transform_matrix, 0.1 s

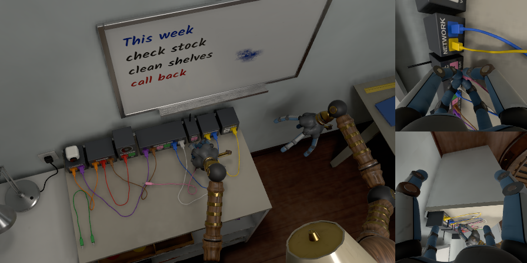R 743 -405 95, 9 49 -86, -59 73 35, 195, tips 0 -110 179, 109 0 179, 0 109 179, -109 0 179. L 835 48 58, 77 3 -63, -42 -73 -55, 8, tips 0 17 177, 10 2 173, -1 -10 173, -17 -3 177. Base. Camera 67 357 1755, 44 -17 -88, -29 -96 4
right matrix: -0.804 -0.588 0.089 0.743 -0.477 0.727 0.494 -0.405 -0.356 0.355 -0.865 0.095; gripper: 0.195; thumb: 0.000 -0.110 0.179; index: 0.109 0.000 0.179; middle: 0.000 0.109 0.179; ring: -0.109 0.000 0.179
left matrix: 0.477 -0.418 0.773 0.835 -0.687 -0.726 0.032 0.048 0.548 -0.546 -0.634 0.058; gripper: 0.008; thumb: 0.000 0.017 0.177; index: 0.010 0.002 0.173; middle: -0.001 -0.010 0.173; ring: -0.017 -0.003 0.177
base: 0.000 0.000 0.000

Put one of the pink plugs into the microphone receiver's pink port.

right matrix: -0.804 -0.588 0.089 0.744 -0.477 0.727 0.494 -0.405 -0.355 0.355 -0.865 0.094
left matrix: 0.511 -0.415 0.753 0.849 -0.675 -0.736 0.053 0.048 0.533 -0.535 -0.656 0.057; gripper: 0.000; thumb: 0.001 0.009 0.172; index: 0.008 0.000 0.172; middle: 0.000 -0.007 0.172; ring: -0.007 0.007 0.171
